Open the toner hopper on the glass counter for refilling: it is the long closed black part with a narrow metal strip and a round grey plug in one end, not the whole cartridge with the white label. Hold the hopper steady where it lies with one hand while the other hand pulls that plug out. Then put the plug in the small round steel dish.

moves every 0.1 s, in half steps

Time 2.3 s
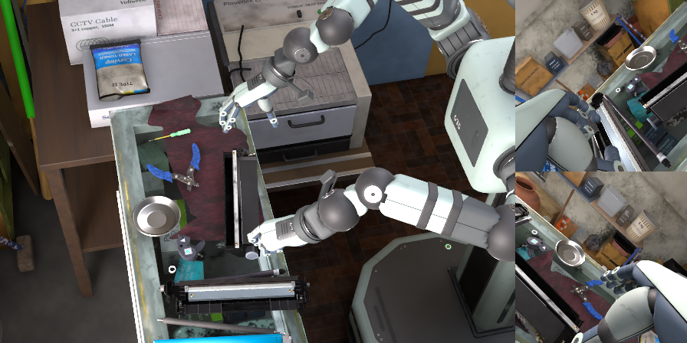C554 R504831519501599484401500490081t513490603i518589604m503590605r489590602e571776585 L514837456499597522600499508019t513483590i514439590m505463562r491466554e609788433

R483576434490506500500 L452568533514508502500t501497500i501504500m500500499r500500499
R485572444490506500500 L460566532512506502500t500503500i499497501m500500501r500500501
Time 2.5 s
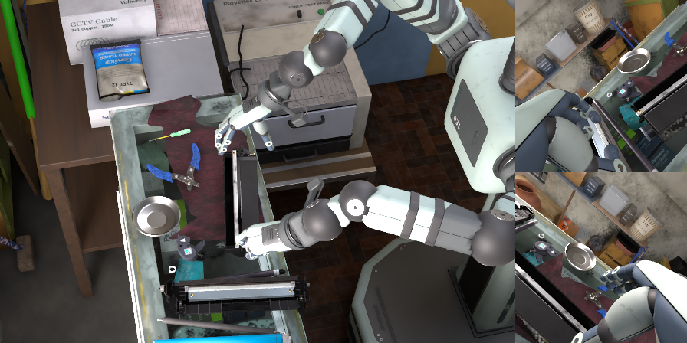C554 R501839512501598480400500492081t513490603i518589604m503590605r489590602e567780579 L509845460500596527600499505018t513483590i514439591m505464562r492466555e603792434

R488568456492506500500 L470562528510504502500t500502500r500500501
R492558468494504500500 L480552524508504502500
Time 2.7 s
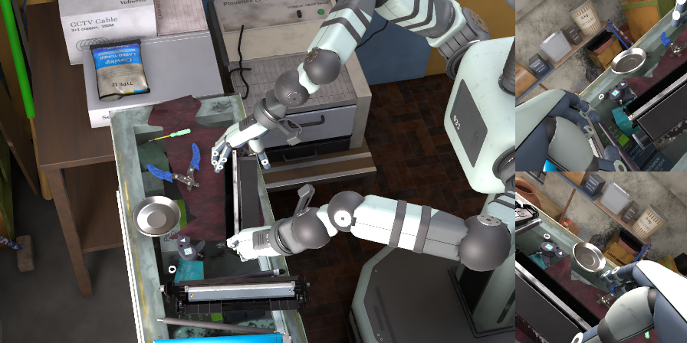C554 R500846507501598478400500494081t513490603i518589604m503590605r489590602e564784575 L506851462500595530600499504021t513484590i514437591m505463562r492466555e600796434

R496548480496502500500 L490542520
R500536490 L496530514504502502500
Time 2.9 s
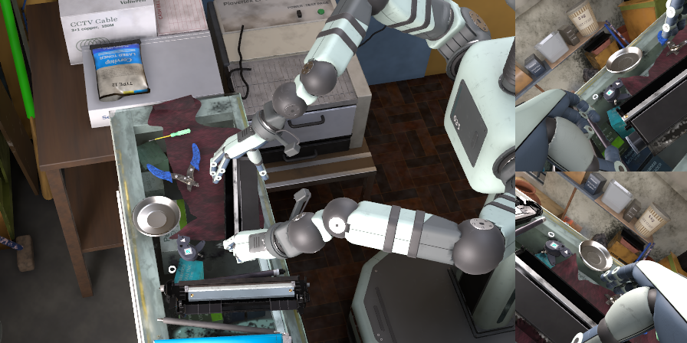C554 R499851505501597477400500495081t513490603i518589604m503590605r489590602e562787573 L505856464499595532600500503022t513485590i513437591m505463562r492466556e598798434

R502524498498500500500 L500520510
R502512500 L502508506
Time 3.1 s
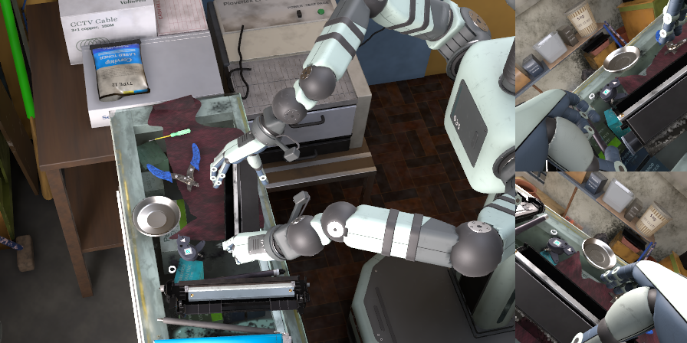C554 R499853504501597476400500495081t513490603i518589604m503590605r489590602e561789572 L504857465499594533600500503022t513485590i513437591m505463562r492466556e597800433

hold
hold
R502498504 L502498502
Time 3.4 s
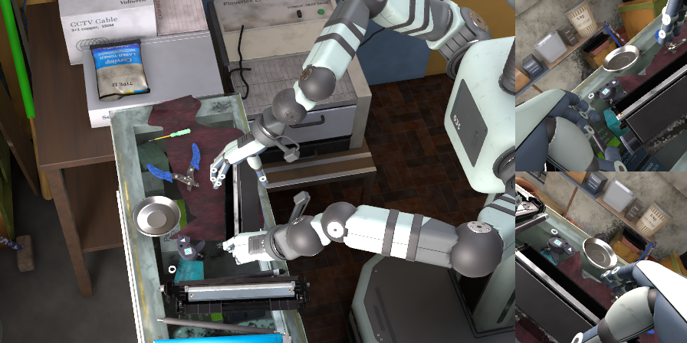C554 R499854504501597476400500495081t513490603i518589604m503590605r489590602e561789572 L504858465499594533600500503022t513485590i513437591m505463562r492466556e597800433

hold
R502498504
R504498506 L504498504
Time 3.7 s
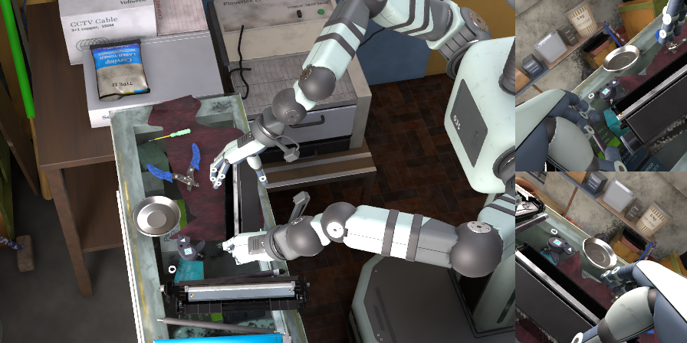C554 R499854505501597476400500495081t513490603i518589604m503590605r489590602e561789572 L504858465499594533600500503022t513485590i513437591m505463562r492466556e597800433

R504496506
L502496504
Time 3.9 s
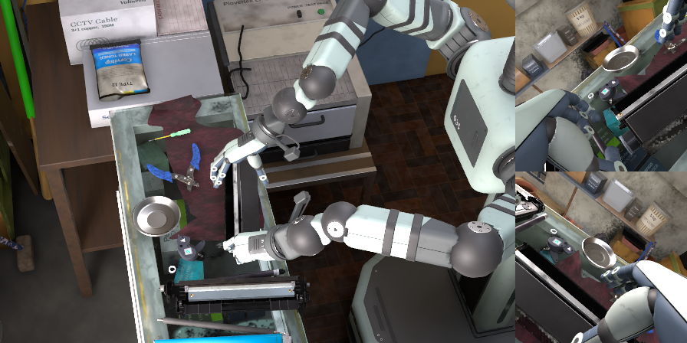C554 R500853505501597476400500495081t513490603i518589604m503590605r489590602e561789573 L505858465499594533600500503022t513485590i513437591m505463562r492466556e597800433

R502498504
hold
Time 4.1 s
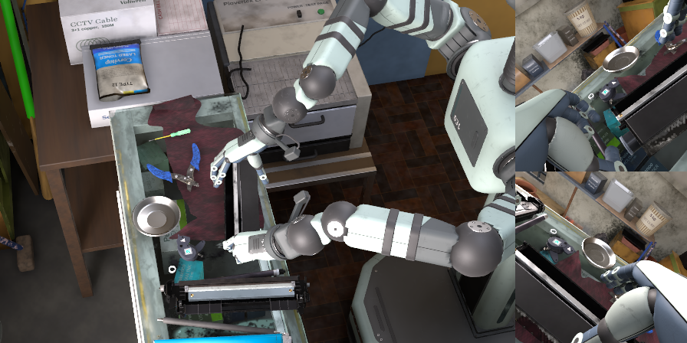C554 R500853505501597476400500495081t513490603i518589604m503590605r489590602e561789573 L504857465499594533600500503022t513485590i513437591m505463562r492466556e597800433

R502502502
R502508502 L504504502
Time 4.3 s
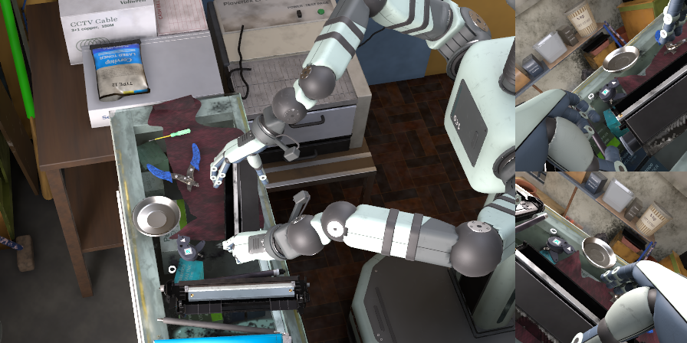C554 R499854505501597476400500495081t513490603i518589604m503590605r489590602e561789573 L504857465499594533600500503022t513485590i513437591m505463562r492466556e597800433

R502518504498500500500 L504510504
R500530504 L504514504
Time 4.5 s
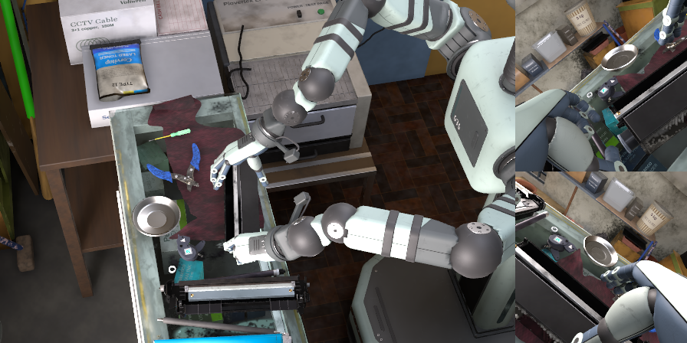C554 R499856505501597476400500495081t513490603i518589604m503590605r489590602e561790573 L505859465499594533600500503022t513485590i513437591m505463562r492466556e597801433

R500540504e482528500 L504516506
R502540504500502500500 L504520506
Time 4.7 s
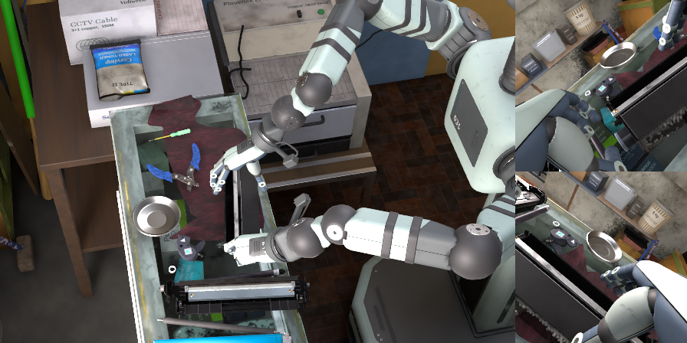C554 R499860505501597476400500495081t513490603i518589604m503590605r489590602e559792574 L505860465499595533600500503022t513485590i513437591m505463562r492466556e597801433

R502536504t500502501i500498501m500498500r500498500 L504524508
R502526502t500505501i500495501m500495500r500495500 L504524508e488520500
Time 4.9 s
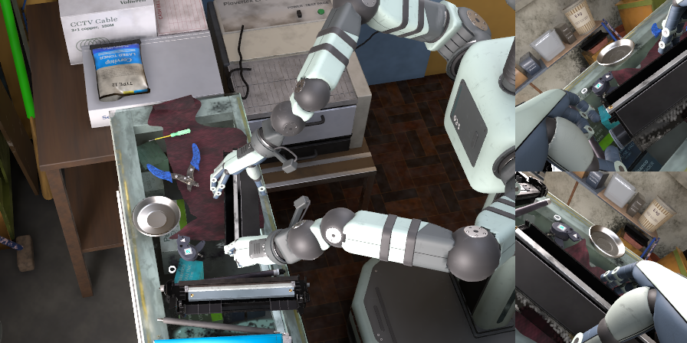C554 R499865505501597476400500496081t513491604i518588605m503589605r489589602e558794573 L505864466499595533600500503022t513485590i513437591m505463562r492466556e597802433

R504518502t500504501 L504522508
R502508502i500495500m500495500r500495500 L502518508
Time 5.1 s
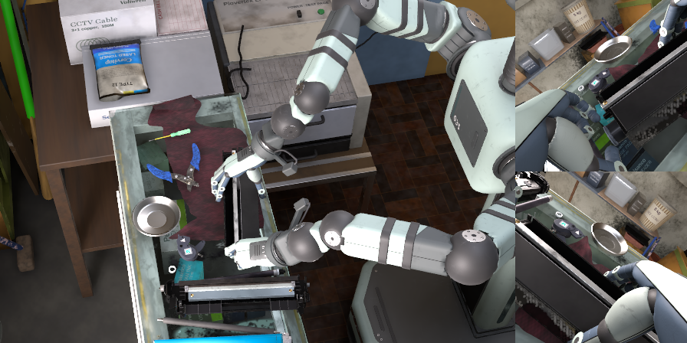C554 R499866505501597476400500496079t513493604i518584605m503586605r490586602e557795573 L505866466499594533600500503022t513485590i513437591m505463562r492466556e596804432

Ri500495500m500495500r500495500 L502514508
Ri500495500m500495500r500495500 L502512508
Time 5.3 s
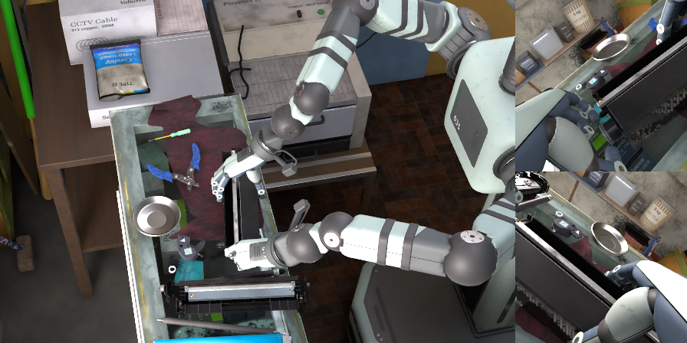C554 R499866505501597476400500496075t513493604i518581605m503582605r490582602e557795573 L505868467499595533600500503022t513485590i513437591m505463562r492466556e596805432

Ri500495500m500495500r500495500 L502510508
Ri500495500m500495500r500495500 L502506506
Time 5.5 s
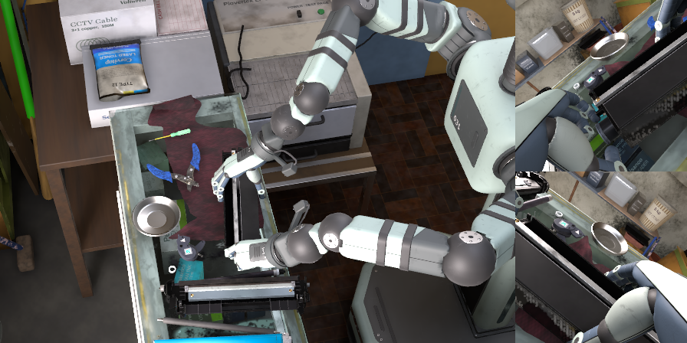C554 R499866505501597476400500496074t513493604i518579605m503580605r490580602e557795573 L505869468499595533600500503022t513485590i513437591m505463562r492466556e596806432

Ri500501500m500495500r500495500
Rt500503501i500499500m500499500r500494500
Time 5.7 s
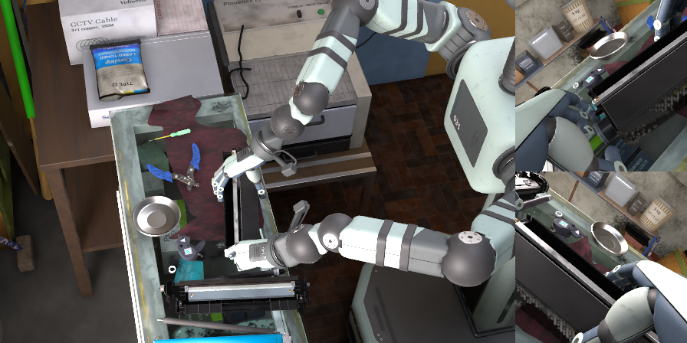C554 R499866505501597476400500496074t513492604i518579605m503578605r490577602e557795573 L505869468499595533600500503022t513485590i513437591m505463562r492466556e595806432

Rt500519503i500491501m500497500r500498500 L502498502
Rt501536501i500481500m500492500r500496500
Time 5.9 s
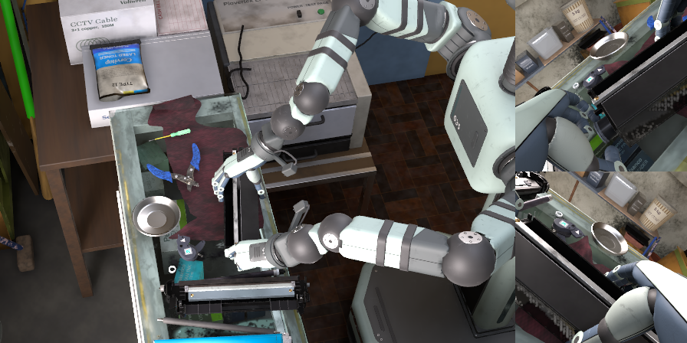C554 R499866505501597476400500496071t513495605i518578605m503578605r489578602e557795573 L505869468499595533600500503022t513485590i513437591m505463562r492466556e596806432

Rt501547497i499476498m500488499r500494500
Rt501542497i499475498m500486499 Lt500499500i500502500
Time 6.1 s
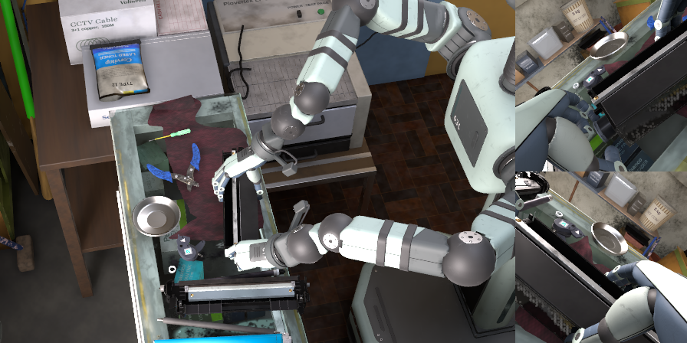C554 R499866505501597476400500496066t514500605i518578605m503579605r489578602e557795573 L505869468499595533600500503022t513485590i513437591m505463562r492466556e595806432

Rt500538497i499474498r501492500 Lt501496500i501505500
Ri500473498r501491500 L500498502
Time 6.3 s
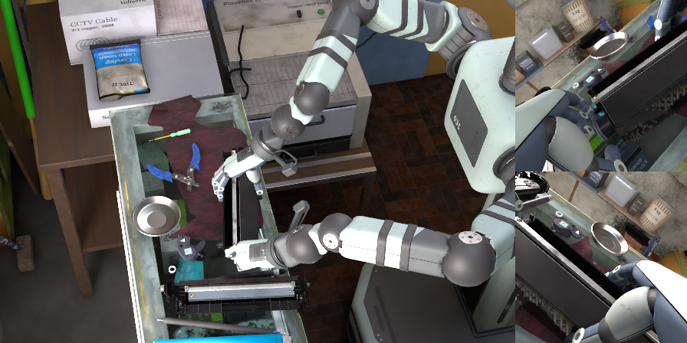C554 R499866505501597476400500496065t514500605i517578605m503578605r489578602e557795573 L505869468499595533600500503020t513484590i514439591m505463562r492466556e595806432

Lt501496500i501505500
Lt500497500i500505500
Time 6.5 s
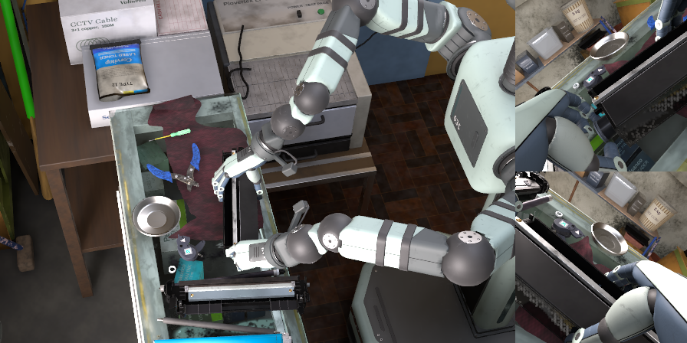C554 R499866505501597476400500496065t514500605i517578605m503578605r490578602e557795573 L505869468499595533600500503015t514481590i514442591m505463562r492466556e595806432

Li500505500
Lt500498500i500499500
Lt501497500
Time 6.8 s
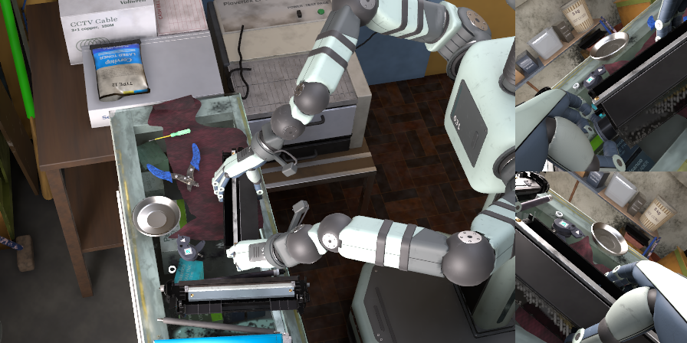C554 R499866505501597476400500496065t513500605i518578605m503578605r490578602e557795573 L505869468499595533600500503013t514479590i514444592m505463562r492466556e595806432

Lt501496500
hold
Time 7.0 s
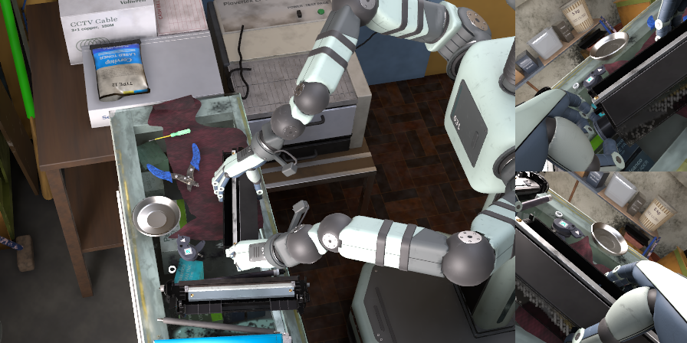C554 R499866505501597476400500496065t514500605i517578605m503578605r490578602e557795573 L505869468499595533600500503012t514477590i514442592m505463562r492466556e595806432

Rt499538497 Lt499500500i500501500
Lt500498499i501505499m500500499r500500499
Lt500493497i501509496m500500497r500500497
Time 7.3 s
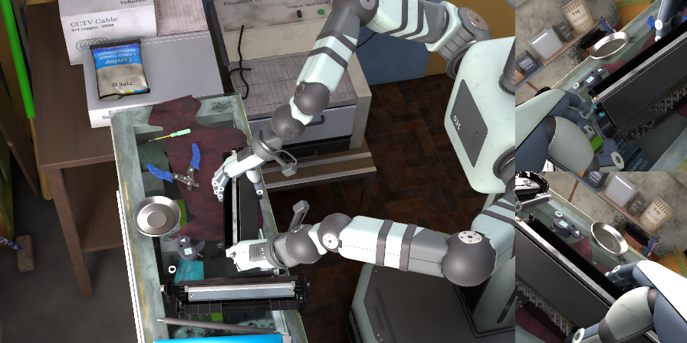C554 R499866505501597476400500496065t514500605i517578605m503578605r490578602e557795573 L505869468499595533600500503011t514477590i515443591m505463562r492466555e595806432

Lt501489496i502511495
Lt501491497i501508497m500500497
L502498500m500500497r500500498
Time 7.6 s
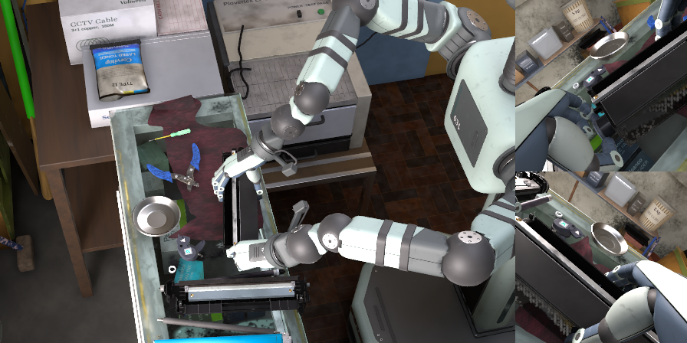C554 R499866505501597476400500496065t514500605i517578605m503578605r490578602e557795573 L505869468499595533600500503009t514475590i515444591m505463559r492466553e595806432

Rt498537497 L502498498r500500498
L502498496t501493497m500500497r500500498
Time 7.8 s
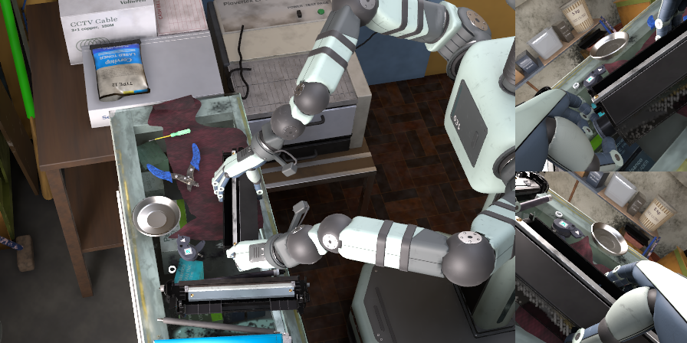C554 R499866505501597476400500496065t514500605i517578605m503578605r490578602e557795573 L505869467499594533600500502009t515475590i514444591m505463558r492466552e595806432

L502498494r500500498
L502498494
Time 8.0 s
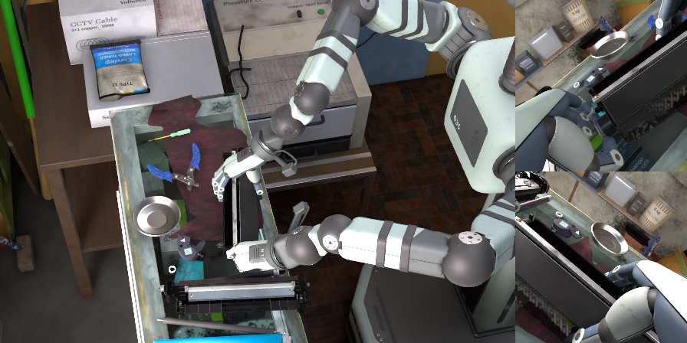C554 R499866505501597476400500496065t514500605i518578605m503578605r490578602e557795573 L505870467499594533600500502009t515475590i514444591m505463556r492466551e596806432

L502496494m500500498r500500498
L502496494
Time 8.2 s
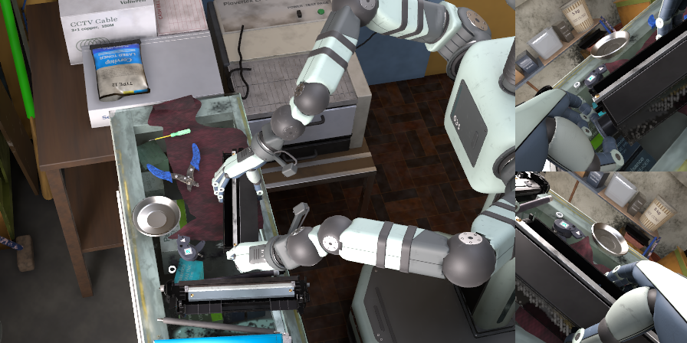C554 R499866505501597476400500496065t514500605i518578605m503578605r490578602e557795573 L505870467499594533600500502009t515475590i514444591m505463556r492466550e596806432

hold
Lm500499498r500499498
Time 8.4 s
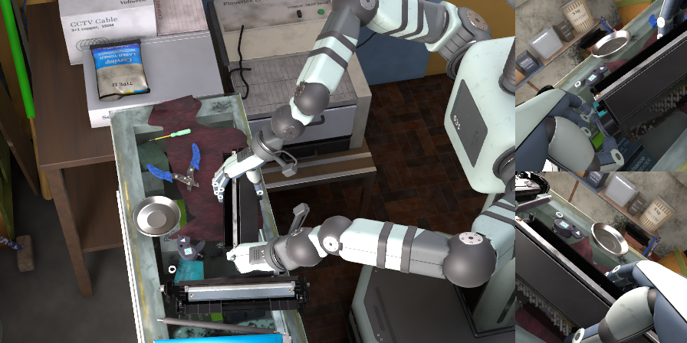C554 R499866505501597476400500496065t513500605i517578605m503578605r490578602e557795573 L505870466499595532600500503005t515473589i515447590m505463554r492466549e596806432

hold
Rt497537497m501486499 Lt500497500i500501501
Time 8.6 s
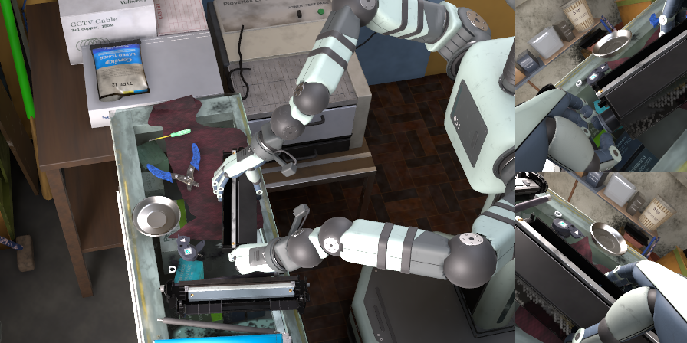C554 R499866505501597476400500496065t514500605i517578605m503578605r489578602e557795573 L505870466499595533600500503001t515471589i516451588m505462553r492465547e596806432

Lt500501501i500497502m500500502r500500501
Lt499508503i498491503m500501506r500501505
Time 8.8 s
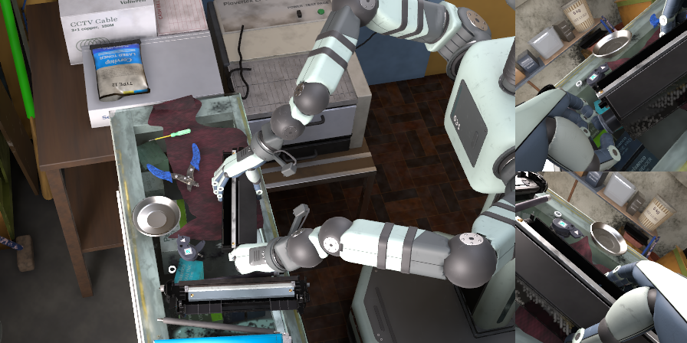C554 R499866505501597476400500497065t514500605i517578605m503578605r489578602e557795573 L505869466499595533600500503002t515472590i516450590m505462554r492465548e596806432

Lt499513501i498486502m500500507
Lt499512501i498488501m500500505r500501505
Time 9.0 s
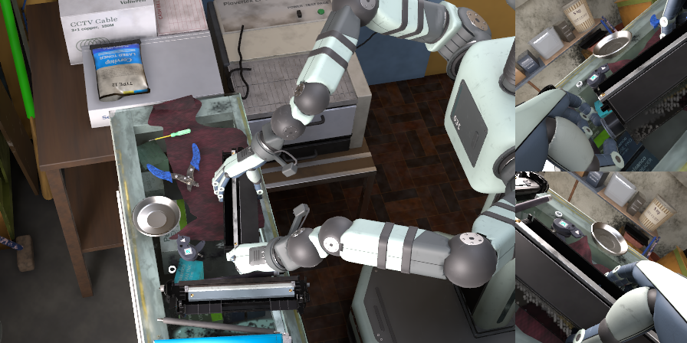C554 R499866505501597476400500496065t512500605i517578605m504578605r490578602e557795573 L505869466499594533600500503015t514480591i514441591m505463559r492466552e596806432

Lt499509500m500500505r500500505
Lt500504500
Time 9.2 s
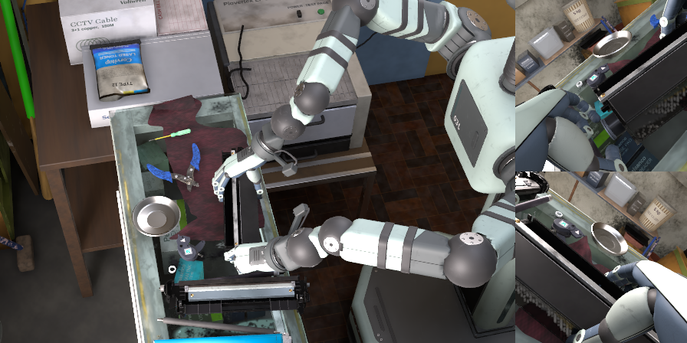C554 R499866505501597476400500496065t512500605i517577605m504578605r490578602e557795573 L505869466499595533600500503022t514485591i513437591m505463561r492466554e596806432

Lt500501499
hold
L502498508
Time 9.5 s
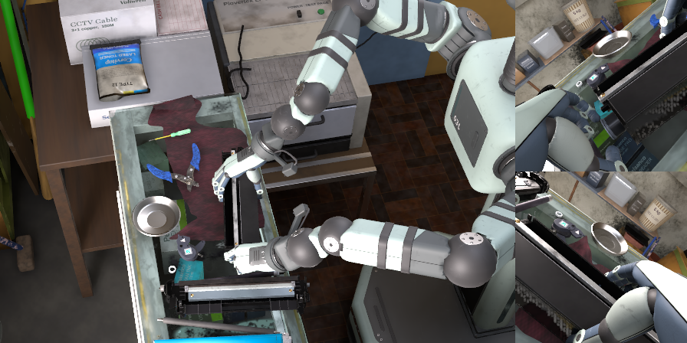C554 R499866505501597476400500496065t512500605i517577605m504578605r490578602e557795573 L505869466499595533600500503022t514485590i513436591m505463563r492466556e596806432

L500498512
L500498514
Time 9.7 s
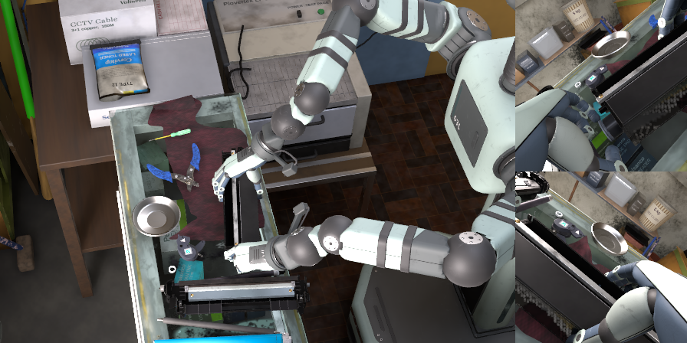C554 R499866505501597476400500496065t512500605i517577605m504578605r490578602e557795573 L505869467499595533600500503022t514485590i513436591m505463563r492466556e596806432

L500498510
L502498506
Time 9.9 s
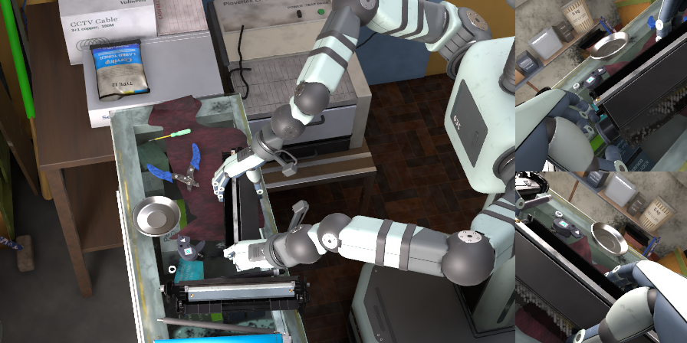C554 R499866505501597476400500496065t512500605i517577605m504578605r490578602e557795573 L505869468499595533600500503022t514485590i513436591m505463563r492466556e595806432

hold
hold
hold
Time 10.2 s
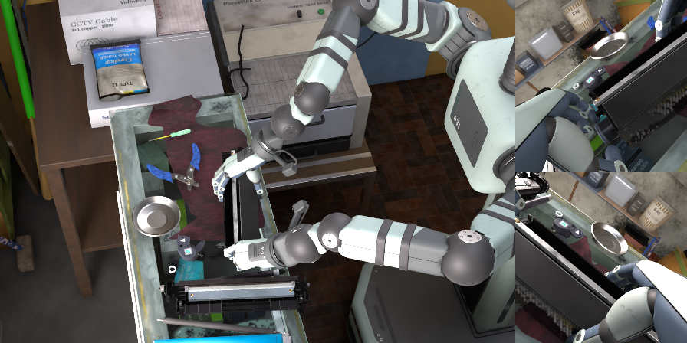C554 R499866505501597476400500496065t512500605i517577605m504578605r490578602e557795573 L505869468499595533600500503022t514485590i513436591m505463563r492466556e595806432

Lt500499500i500502500
Lt500496500i501505500
hold
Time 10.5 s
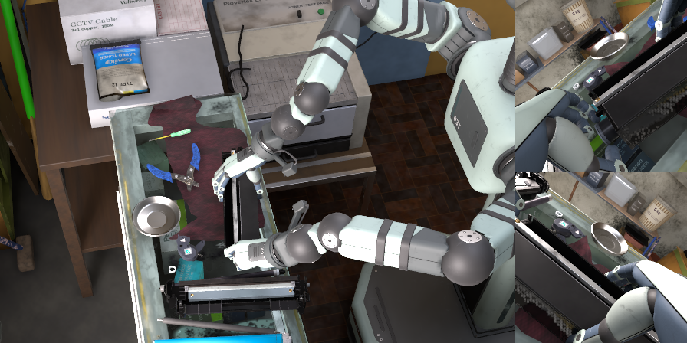C554 R499866505501597476400500496065t512500605i517577605m504578605r490578602e557795573 L505869468499595533600500503021t514484590i514437591m505463563r492466556e595806432

Lt500496500i500505500
Lt500497500i500505500
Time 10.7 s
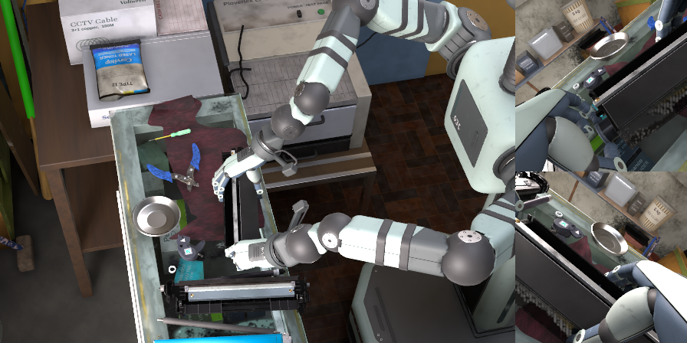C554 R499866505501597476400500496065t512500605i517577605m504578605r490578602e557795573 L505869468499595533600500503016t514481590i514441591m505463563r492466556e595806432

Li500505500
Lt500502500i501505500
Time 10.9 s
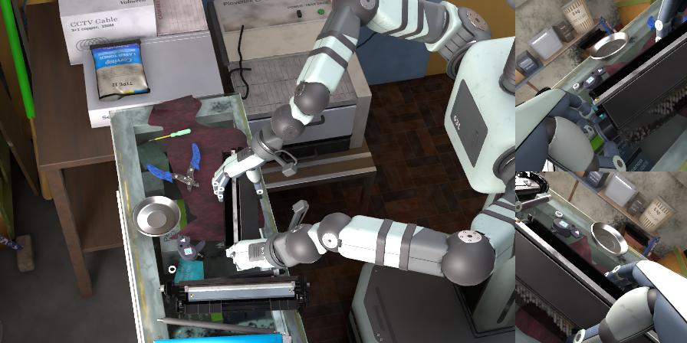C554 R499866505501597476400500496065t512500605i517578605m504578605r490578602e557795573 L505869468499595533600500503013t514480590i514444592m505463563r492466556e595806432

Lt500503500i501505500
L502500502t500493498i501507497m500500499r500500499
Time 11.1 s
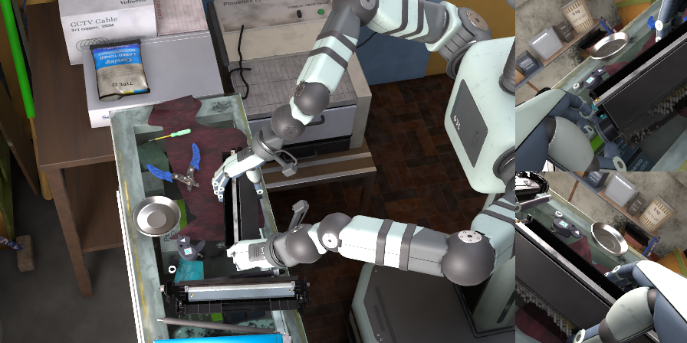C554 R499866505501597476400500496065t512500605i518577605m504578605r490578602e557795573 L505869468499595533600500503014t514482590i515446592m505463563r492466556e595806432

Lt502483494i503513492m500500497r500500497
Rt500536497r500491501 L504498502t503477490i504518487
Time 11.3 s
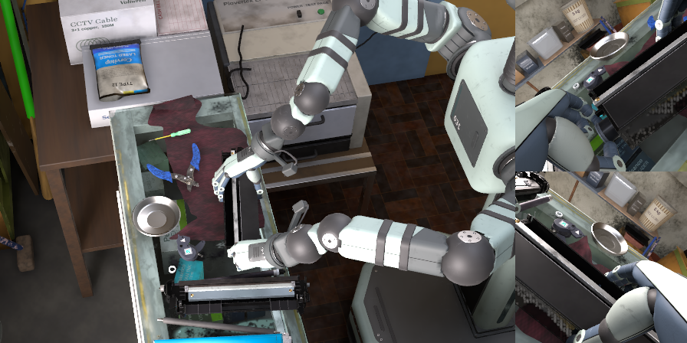C554 R499866505501597476400500496065t512500605i518577605m504578605r490578602e557795573 L505869468499595533600500503011t514479590i516448591m505463561r492466555e595806432

Lt502480491i503517488m500500497
L502496502t502479491i502520488m500500497r500500498
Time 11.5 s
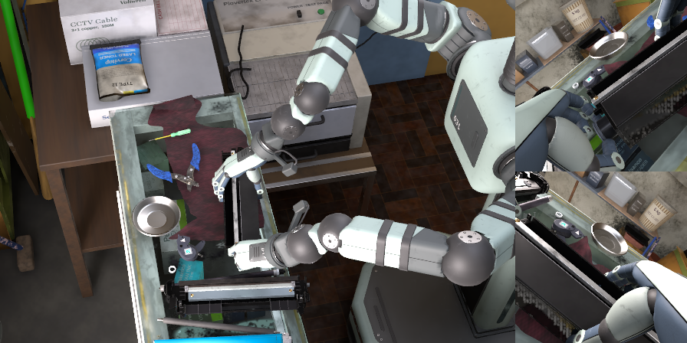C554 R499866505501597476400500496065t512500605i518577605m504578605r490578602e557795573 L505869468499595533600500503007t514476589i516449590m505463560r492466553e595806432

R502502504 Lt503483493i503517491r500500498
Rt503538498i499477498m500488499r500493500 Lt502490495i501508496m500500497r500500498
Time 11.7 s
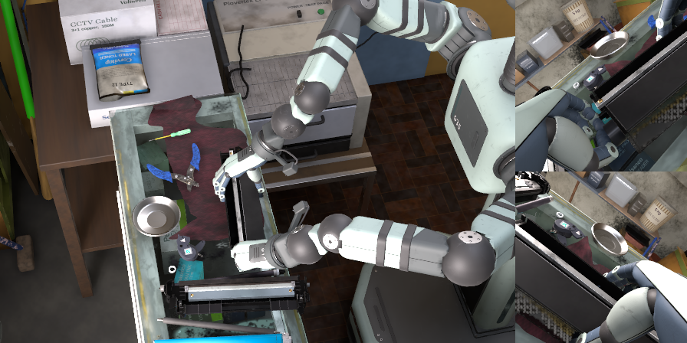C554 R499866505501597476400500495065t509498605i518576606m504577606r490578603e557795573 L505870467499595533600500503000t515467586i517457587m505463558r492466552e595806432

Lt502492496i502507496r500500498
Rt505538498 Lt500507504i499495505m500500505r500500504
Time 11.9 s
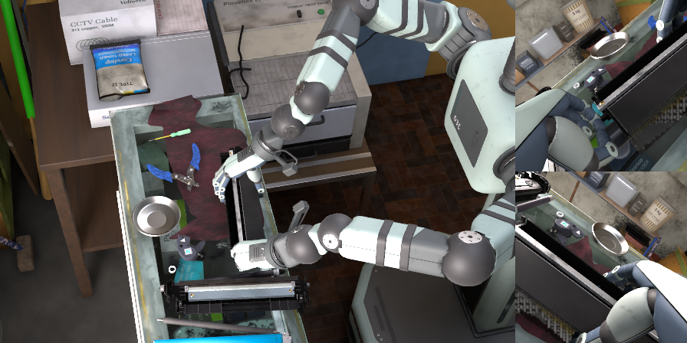C554 R499866505501597476400500495065t509499605i518576606m504577606r490578602e557795573 L505869467499595533600500503000t514466587i517457587m505463556r492466551e595806432

Lt500504504
Lt500500503
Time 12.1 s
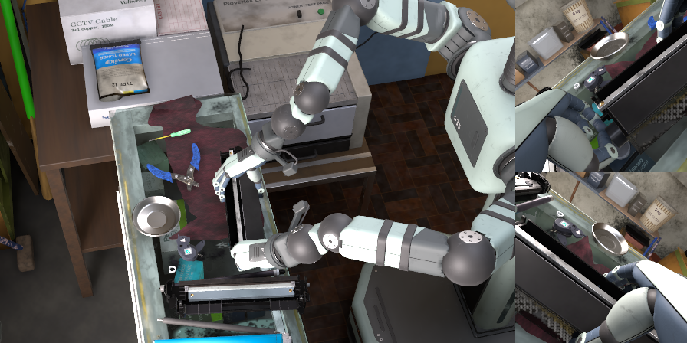C554 R499866505501597476400500495065t509499605i518576606m504577606r490578602e557795573 L505869467499594533600500503000t514468588i516456589m506463559r492466553e595806432

Rt505538498 Lt500496501
Lt500495500
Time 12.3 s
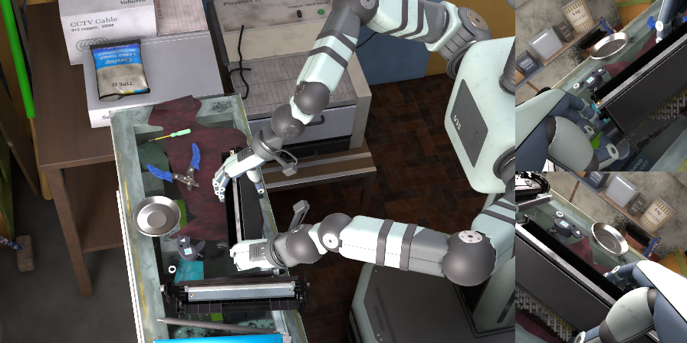C554 R499866505501597476400500495065t511498605i518576606m504577606r490578602e557795573 L505869468499594533600500503000t514468590i516452592m506463562r492466555e595806432

R502500504 L502500500t500495500
R502498508 L502500498t501496498i501506497m500500499r500500499
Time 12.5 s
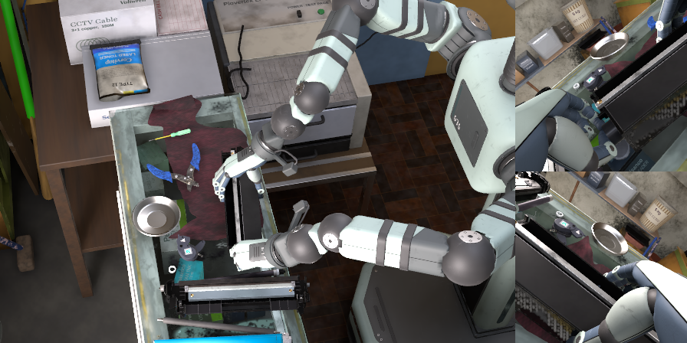C554 R499866505501597476400500495065t512498605i518576606m504577606r490578602e557795573 L505869468499594533600500503000t514465590i516452592m505463562r492466555e595806432

R500496512 L502500496t502492495i502511494m500500497r500500497
R500494516 L502498494
